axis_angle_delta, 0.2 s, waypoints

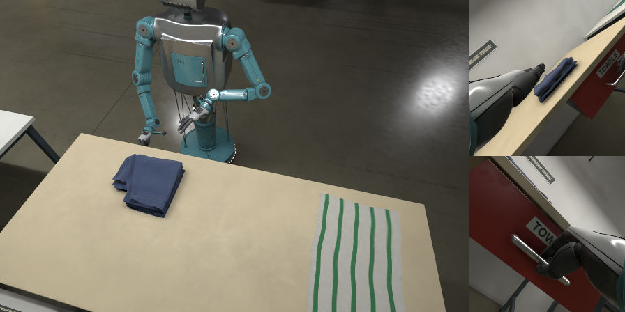R 503 -218 701, 79 0 -62, 62 0 79, 10, tips 15 28 125, 21 52 126, 4 53 126. L 413 90 889, 46 -16 -87, -82 29 -49, 30, tips 55 -104 74, 27 -144 97, 4 -153 102. Base. Camera 1303 552 1951, -59 -14 -80, -25 97 1

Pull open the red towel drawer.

right position: 0.0 0.0 0.0; rotation: -0.13 0.97 0.21 0.1; gripper: 0.0; thumb: 0.3 3.0 -1.2; index: -0.2 -1.7 -1.0; middle: 0.0 -0.8 -0.5
left position: 0.0 0.0 0.0; gripper: 2.9; thumb: 0.0 0.0 0.0; index: 0.0 0.0 0.0
